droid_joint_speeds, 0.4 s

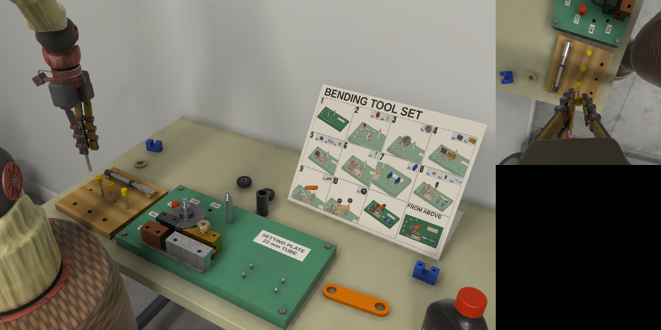R joints -52 -1 40 104 0 37 107, 313 360 176, 0 0 -100, -82 -57 0, 14. Torso joints 275. Base. Camera -3 -655 754, 53 65 -55, 76 -65 -3

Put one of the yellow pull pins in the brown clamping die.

[0.39, -0.35, 0.06, 0.41, 0.00, -0.11, -0.38, 1.00, 0.000, 0.000, 0.000, 0.000]
